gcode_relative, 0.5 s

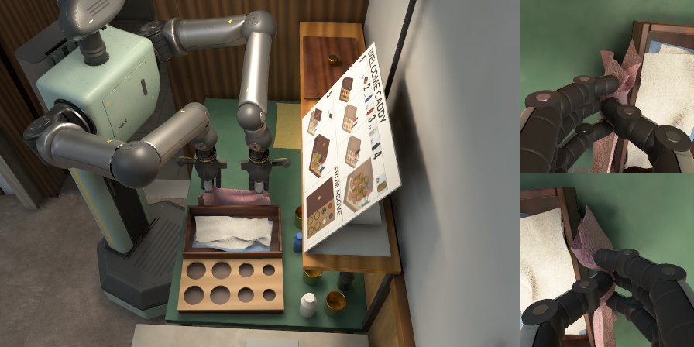R 382 -6 924, -1 1 -100, -44 90 2, 0, tips 0 -4 143, 23 -1 143, 0 12 148, -23 4 144. L 521 59 921, 0 0 -100, 45 -89 0, 0, tips 0 4 143, 23 0 142, 0 -12 148, -23 0 144. Base. Camera 908 -696 2065, -28 55 -78, 89 45 0

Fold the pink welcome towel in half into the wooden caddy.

T1 G91 G1 X9.8 Y-20.2 Z-13.7
T2 G91 G1 X9.5 Y-19.8 Z-14.3
